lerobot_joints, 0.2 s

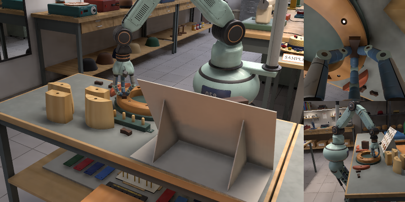R joints 38 36 101 8 38 36, 387 -316 69, 0 1 -100, 17 -99 -1, 12, tips 0 -14 146, 12 8 146, -12 7 145. Torso joints 290. Base. Camera 1464 436 591, -80 -45 -39, -50 87 2
{"j1.pos": 38.4, "j2.pos": 36.2, "j3.pos": 100.9, "j4.pos": 8.1, "j5.pos": 38.0, "j6.pos": 35.6, "grip.pos": 9, "thumb_x.pos": 0.0, "thumb_y.pos": -14.0, "thumb_z.pos": 145.7, "index_x.pos": 12.3, "index_y.pos": 7.5, "index_z.pos": 145.7, "middle_x.pos": -12.3, "middle_y.pos": 7.3, "middle_z.pos": 145.2, "t1.pos": 290.1, "forward.pos": 0.0, "left.pos": 0.0, "turn_left.pos": 0.0}

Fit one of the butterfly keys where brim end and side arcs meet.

{"j1.pos": 38.3, "j2.pos": 36.6, "j3.pos": 100.9, "j4.pos": 8.1, "j5.pos": 37.6, "j6.pos": 35.5, "grip.pos": 0, "thumb_x.pos": 0.0, "thumb_y.pos": -0.3, "thumb_z.pos": 138.2, "index_x.pos": -5.7, "index_y.pos": -3.9, "index_z.pos": 134.2, "middle_x.pos": 5.0, "middle_y.pos": -3.0, "middle_z.pos": 134.0, "t1.pos": 290.1, "forward.pos": 0.0, "left.pos": -0.1, "turn_left.pos": 0.0}
